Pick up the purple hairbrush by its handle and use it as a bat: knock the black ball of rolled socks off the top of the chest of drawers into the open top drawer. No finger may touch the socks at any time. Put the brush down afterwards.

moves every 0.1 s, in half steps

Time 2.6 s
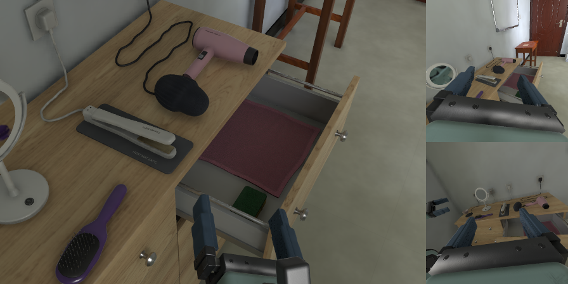C547 R607614380405507532532509594094e694582299 L512615329489507599592538508094e583573279

hold
L497506504496502499500
L492514511490502498500
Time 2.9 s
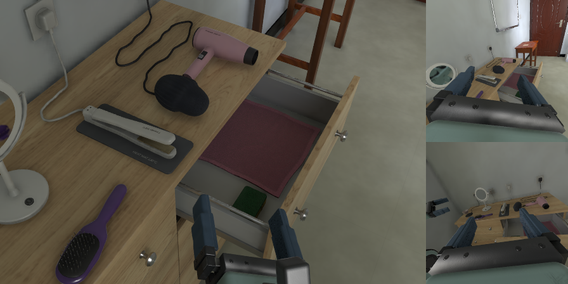C547 R608614380405507532532509594094e694582299 L512616329489507599592538508094e583573279

L482532523476504496500
L472550536462508494500
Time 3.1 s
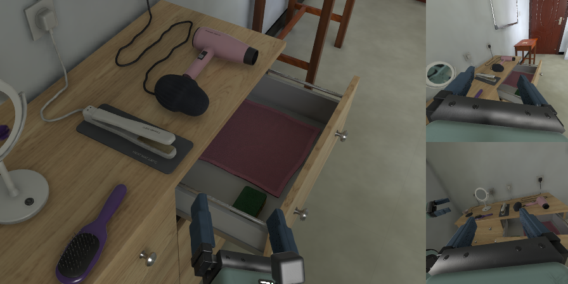C547 R608614380405507532532509594094e694582299 L511617331490512599592538505094e582573280

L465566545451510492500
L458576550443510491500
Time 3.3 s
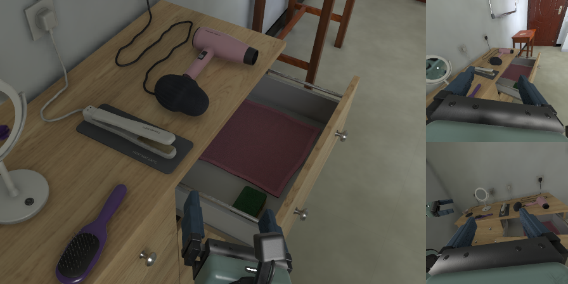C547 R608614380405507532532509594094e694582299 L509622334493524597593536498094e578572282

L454580549440510493500
L450580549438508494500
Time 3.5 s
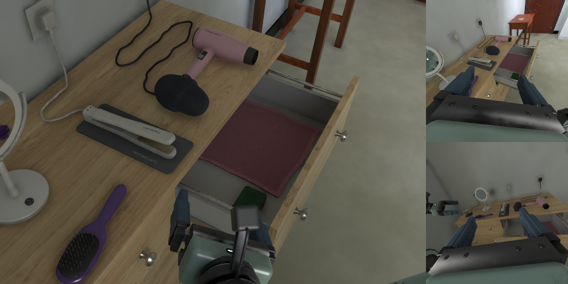C547 R607614380405507532532509594094e694582299 L506627337496536593594533491094e574571285

L448580546436508496500
L446578546436506496500
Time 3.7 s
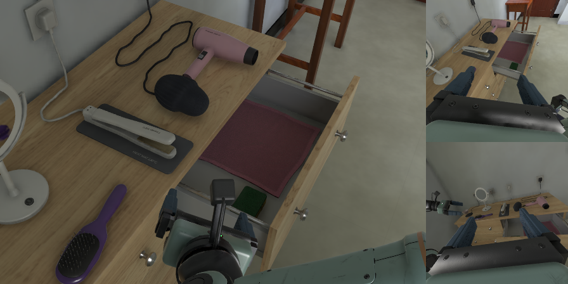C547 R607614380405507532532509594094e694582299 L501635342500556583594528481094e569571288

L444576546436506498500
L440574547437504502500
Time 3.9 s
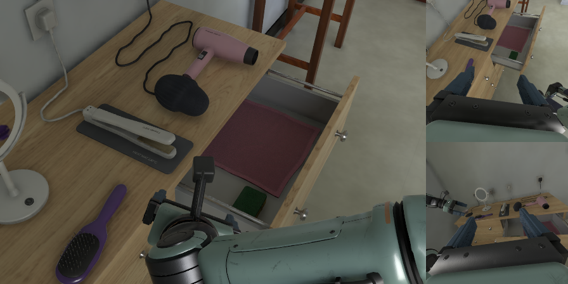C547 R607614380405507532532509594094e694582299 L498640345502566575594525476094e563571292

L438574549437504504500
L433572550436502508500
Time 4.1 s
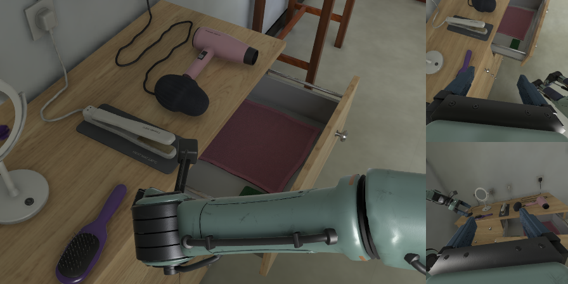C547 R607614380405507532532509594094e694582299 L492648350503581558593519469094e557572295

L430572556436500510500
L428570559437500512500
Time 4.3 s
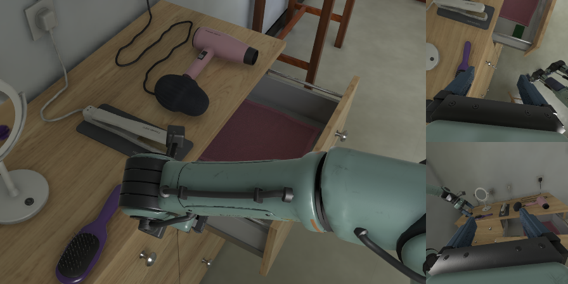C547 R608614380405507532532509594094e694582299 L487654354501591542593515465094e549574299

L425568567439498515500
L420568572439498517500
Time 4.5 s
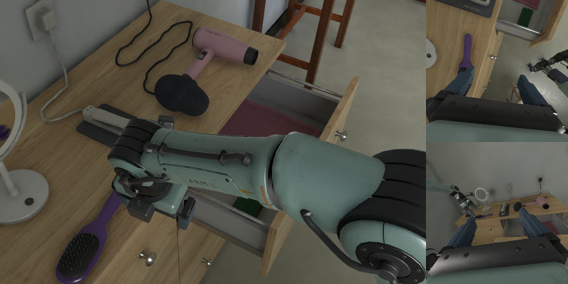C547 R608614380405507532532509594094e694582299 L481659359499597526592511463094e539578302

L416570582440494521500
L413572589440492523500
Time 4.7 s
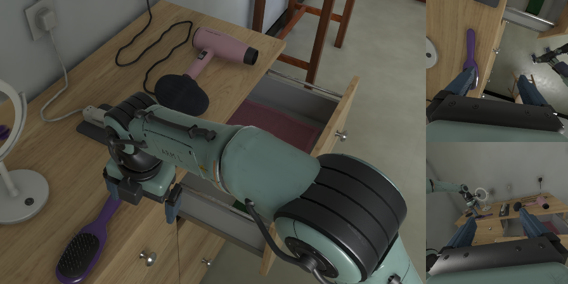C547 R608614380405507532532509594094e694582299 L475665365495599510592509461094e527586307

L419570590444490523500
L428566586448490522500
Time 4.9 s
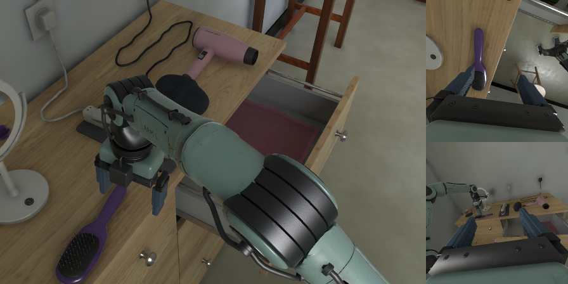C547 R607614380405507532532509594094e694582299 L468670372489599494592508462094e518597317

L439558577454490519500
L453548564463492516500
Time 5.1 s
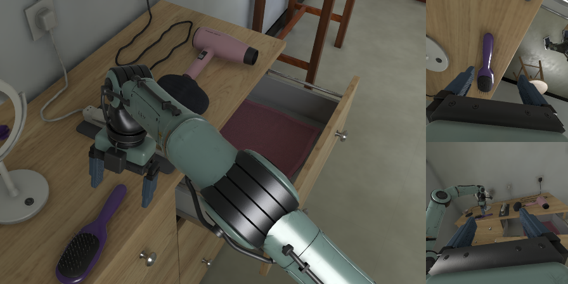C547 R607614380405507532532509594094e694582299 L462675379484597481593508464094e513609329

L466536547470494511500
L481522527481496507500
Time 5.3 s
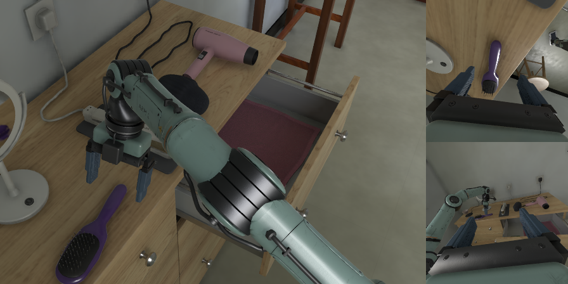C547 R607614380405507532532509594094e694582299 L459679384481594472593508465094e513619339

hold
hold
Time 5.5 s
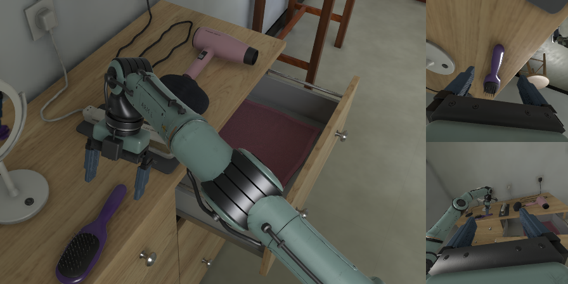C547 R607614380405507532532509594094e694582299 L458680385480593468594508466094e514625344

hold
L500500500
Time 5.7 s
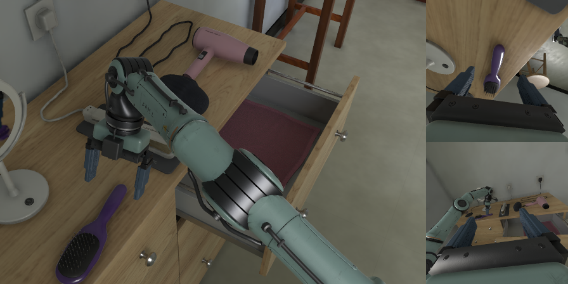C547 R607614380405507532532509594094e694582299 L458680385480592468594508466094e515626344

hold
L498508500500500500482
L496518499
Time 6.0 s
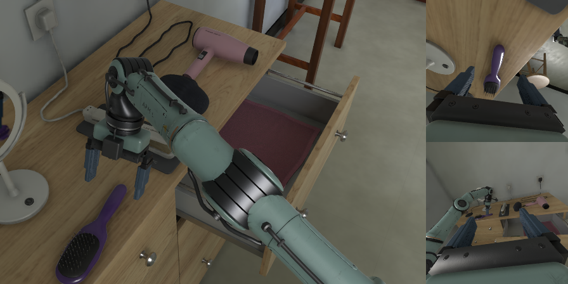C547 R607614380405507532532509594094e694582299 L458680385480592468594508466086e515626344

L490534496500500500461
L489548494
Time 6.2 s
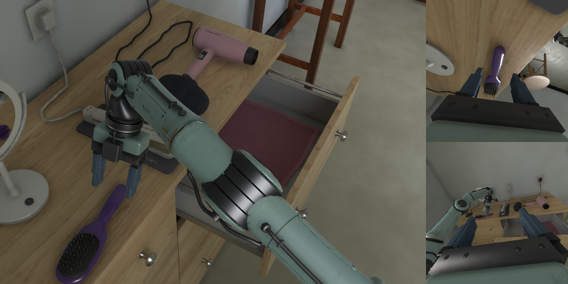C547 R607614380405507532532509594094e694582299 L457682385480592468594508466047e514627344

L487556494500498500500
L491554494
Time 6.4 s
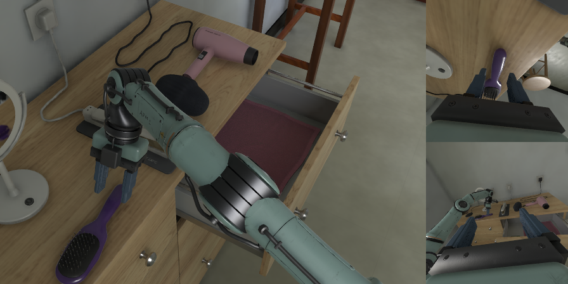C547 R607614380405507532532509594094e694582299 L456685385480592468594508466047e513628344

L494544497
L498534498
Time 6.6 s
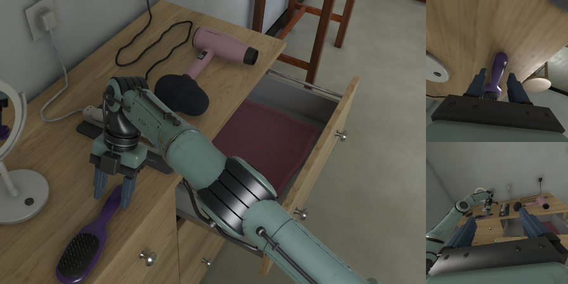C547 R607614380405507532532509594094e694582299 L456691384480592467594508466047e513630344

L498522498
hold
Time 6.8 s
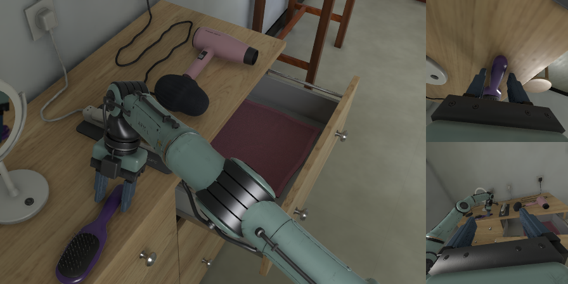C547 R607614380405507532532509594094e694582299 L456693384480592467594508466047e512630344

hold
hold
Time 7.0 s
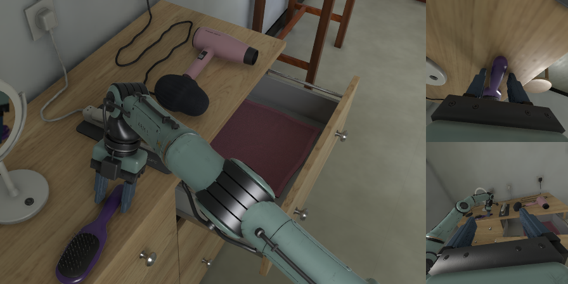C547 R608614380405507532532509594094e694582299 L455693384480592467594508466046e512630344

L500502500500500500489
hold
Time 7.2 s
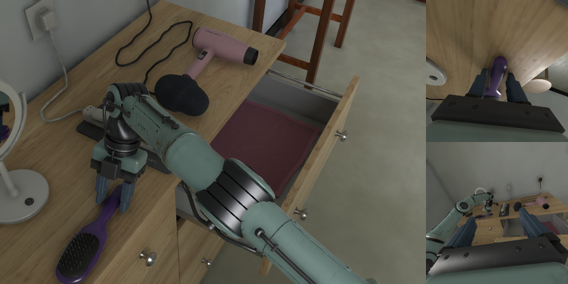C547 R608614380405507532532509594094e694582299 L456693384480593468594508466035e512630344

hold
hold
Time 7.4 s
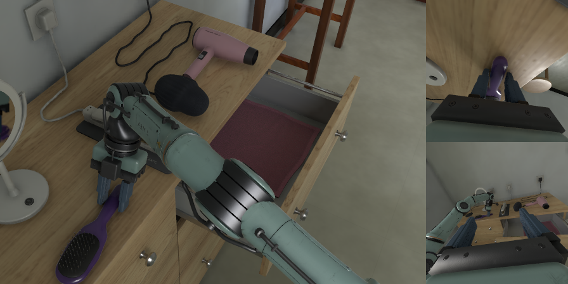C547 R608614380405507532532509594094e694582299 L456693384480593467594508467035e512630344

L500502500500500502464
hold
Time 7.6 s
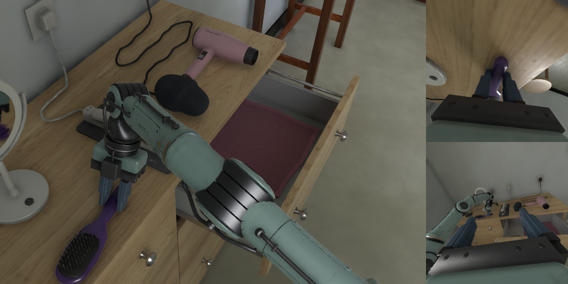C547 R608614380405507532532509594094e694582299 L456693384480592467594508467028e512630344

hold
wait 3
L498492500
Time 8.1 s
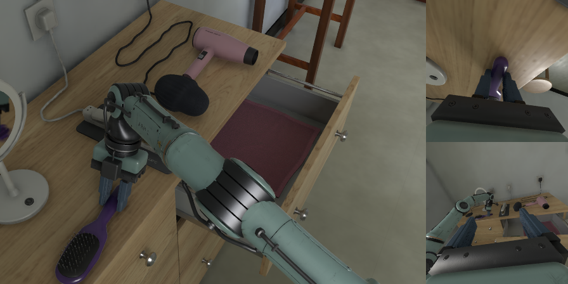C547 R608614380405507532532509594094e694582299 L456693384480592468594509467028e512630344

L500478500
L500454500498502500500
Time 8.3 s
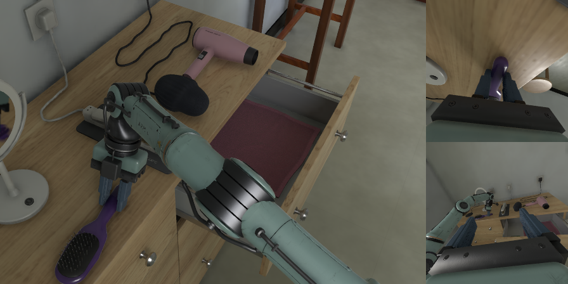C547 R607614380405507532532509594094e694582299 L455692384480592467594509467028e512630344

L504434501498508500500
L512428498496524499500
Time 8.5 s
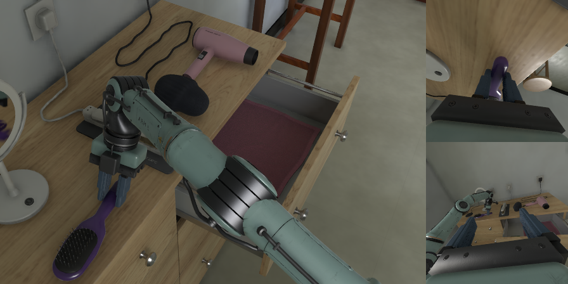C547 R607614380405507532532509594094e694582299 L456688384480592467593508465028e513628344

L525430498494544499500e509416459
L537440496490568500500e513396443
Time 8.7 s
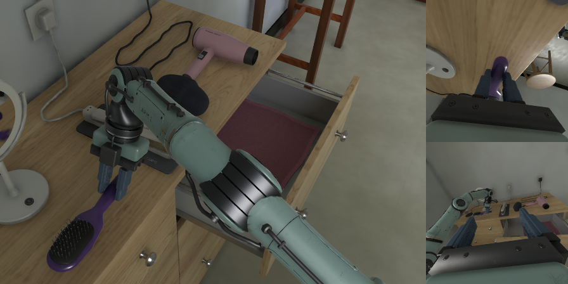C547 R607614380405507532532509594094e694582299 L457682384477592468590508457028e514622342

L545450499486586502500e520394436
L548456504479596503500e527402442
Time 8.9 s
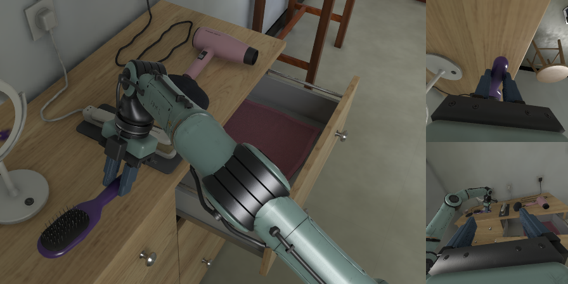C547 R607614380405507532532509594094e694582299 L460678384470591471578507438028e515613336

L547460508475600504500e530416450
L544460513470602507500e531432460
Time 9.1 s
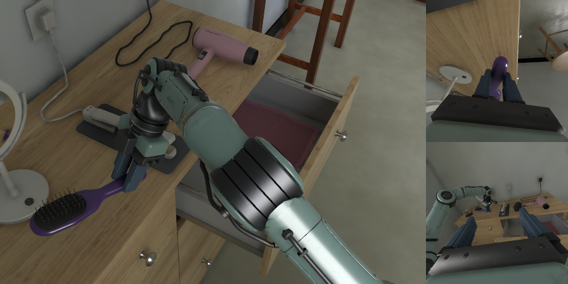C547 R607614380405507532532509594094e694582299 L464674384461589476558503418028e517606332

L540462518466602509500
L532460525462600512500
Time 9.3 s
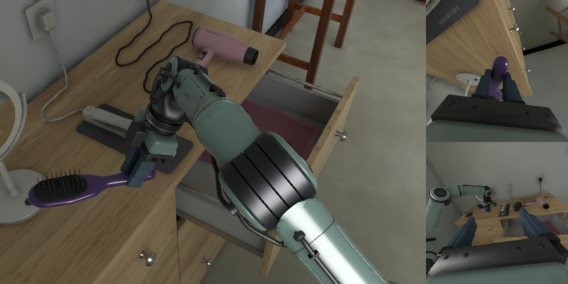C547 R607614380405507532532509594094e694582299 L467671386452586480532496405028e520601329

L527458533457596513500
L520458540453594517500
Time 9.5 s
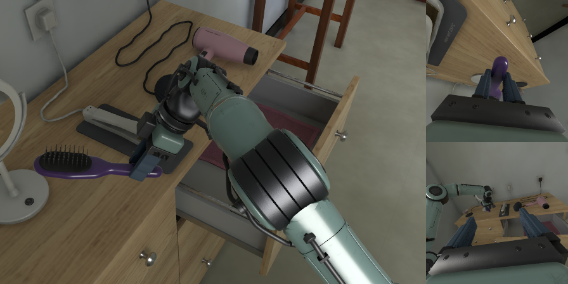C547 R607614380405507532532509594094e694582299 L470668388445582485506486401028e522598328

L515460543451592518500
L511458548448590522500
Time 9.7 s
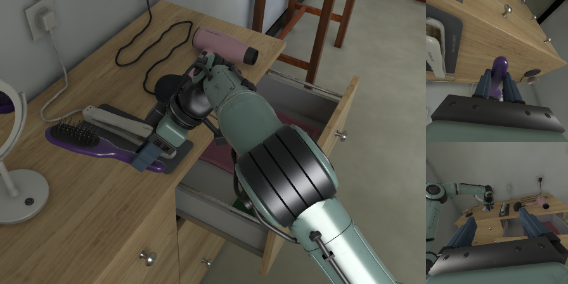C547 R607614380405507532532509594094e694582299 L471665391437577490481473406028e524596328

L506458554443588525500
L500456561441586529500
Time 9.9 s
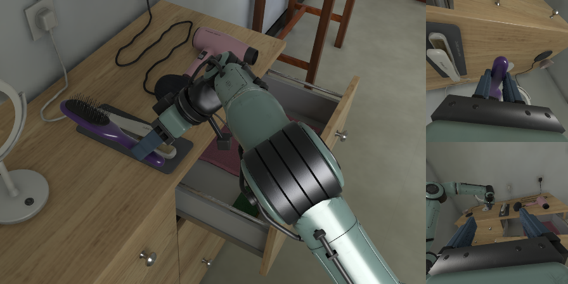C547 R607614380405507532532509594094e694582299 L472661395431572495462458418028e525596328

L495458568436582530500
L490456573434578534500
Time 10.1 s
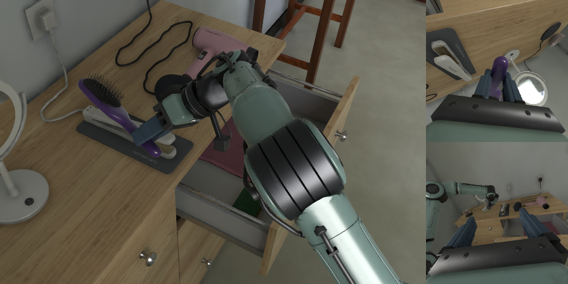C547 R607614380405507532532509594094e694582299 L471658400425566501449441437028e526596330

L486456579432574536500
L479456584429572539500e498526536
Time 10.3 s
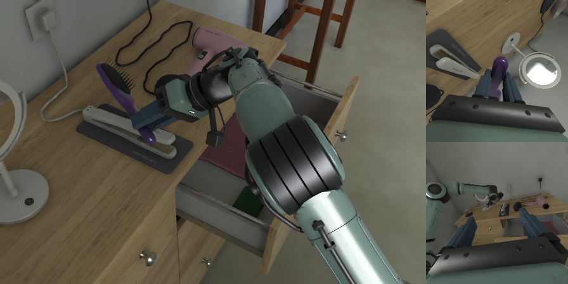C547 R607614380405507532532509594094e694582299 L470655406419559506444427461028e526597332

L474456589429568541500e498532540
L469454596426564545500
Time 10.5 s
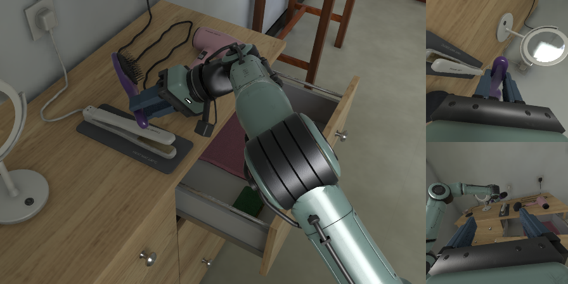C547 R608614380405507532532509594094e694582299 L468651413415551511448416488028e526600336

L466454600424560547500
L464456602423554549500
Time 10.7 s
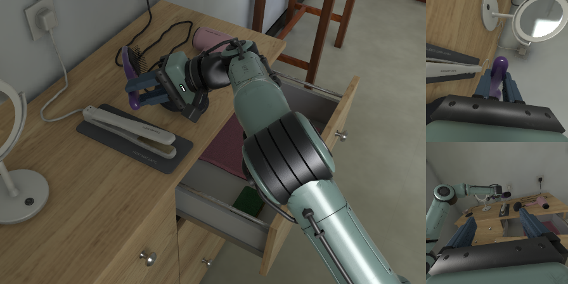C547 R607614380405507532532509594094e694582299 L466648421411543516459410514028e526603340

L462458599428548547500
L466466584441538539500
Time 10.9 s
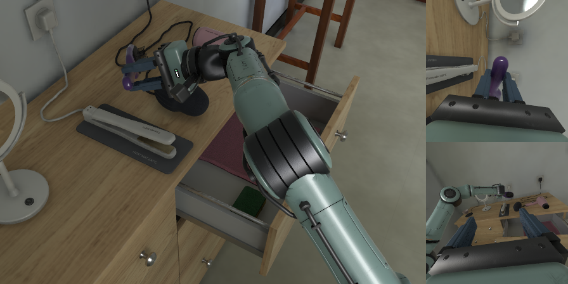C547 R607614380405507532532509594094e694582299 L463644429409535520474411538028e527608345

L474474563457526530500
L484484538475516518500
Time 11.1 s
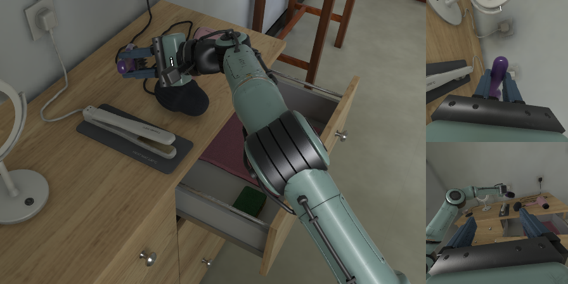C547 R607614380405507532532509594094e694582299 L460642435408530524486416552028e528611349

hold
hold
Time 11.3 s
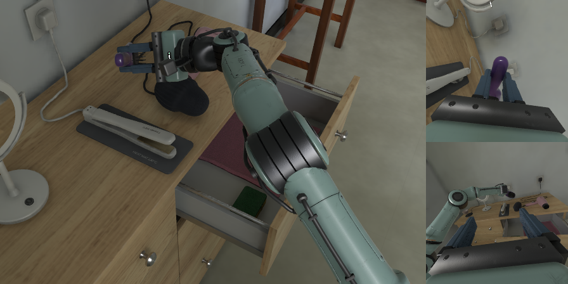C547 R607614380405507532532509594094e694582299 L459641437407528525491418556028e529613350

hold
hold
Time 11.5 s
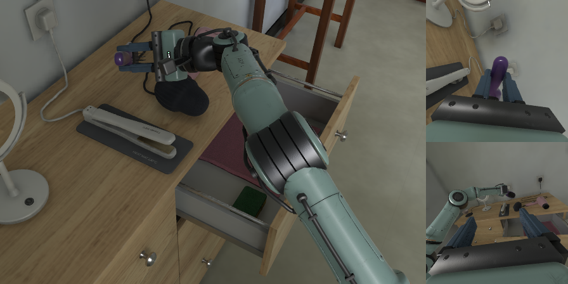C547 R607614380405507532532509594094e694582299 L459641438407527525491418557028e529613350

L500514500
L498532500
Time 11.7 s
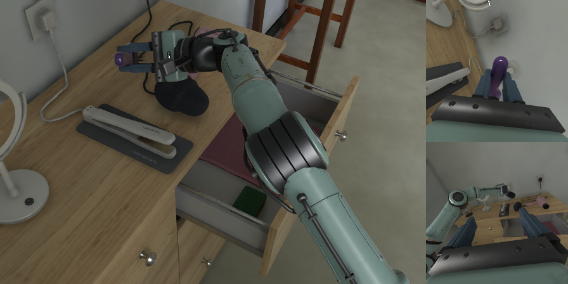C547 R607614380405507532532509594094e694582299 L459642438407527526491418557028e529613350

L496560497502498502500
L494580497
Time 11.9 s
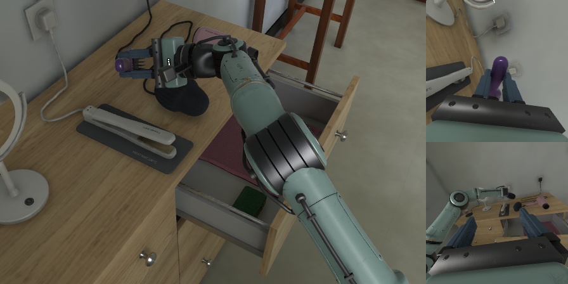C547 R607614380405507532532509594094e694582299 L459646437407527525492418556028e528614351

L499590496
L509586495e488532510
